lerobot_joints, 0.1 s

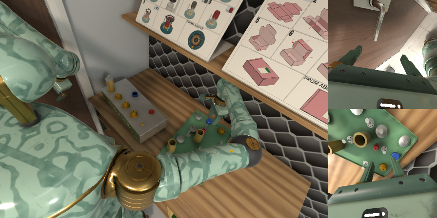R joints 87 58 -79 77 120 -109 -62, 543 -424 119, -2 1 -100, 90 44 -1, 47. L joints 159 20 -131 138 156 -108 103, 310 251 283, 2 67 -74, -25 -72 -65, 110. Torso joints 290. Base. Camera -32 -308 772, 63 15 -76, 32 -94 8
{"right_j1.pos": 87.4, "right_j2.pos": 57.9, "right_j3.pos": -79.5, "right_j4.pos": 77.4, "right_j5.pos": 119.7, "right_j6.pos": -109.3, "right_j7.pos": -61.7, "right_grip.pos": 43, "left_j1.pos": 159.0, "left_j2.pos": 20.5, "left_j3.pos": -131.4, "left_j4.pos": 138.1, "left_j5.pos": 155.7, "left_j6.pos": -108.2, "left_j7.pos": 103.3, "left_grip.pos": 100, "t1.pos": 290.2, "forward.pos": 0.0, "left.pos": 0.0, "turn_left.pos": 0.0}

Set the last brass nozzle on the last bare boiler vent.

{"right_j1.pos": 86.3, "right_j2.pos": 56.7, "right_j3.pos": -75.7, "right_j4.pos": 67.2, "right_j5.pos": 118.2, "right_j6.pos": -111.0, "right_j7.pos": -83.6, "right_grip.pos": 43, "left_j1.pos": 159.0, "left_j2.pos": 20.4, "left_j3.pos": -131.4, "left_j4.pos": 138.1, "left_j5.pos": 155.8, "left_j6.pos": -108.3, "left_j7.pos": 103.3, "left_grip.pos": 100, "t1.pos": 290.2, "forward.pos": -0.1, "left.pos": 0.1, "turn_left.pos": 0.0}
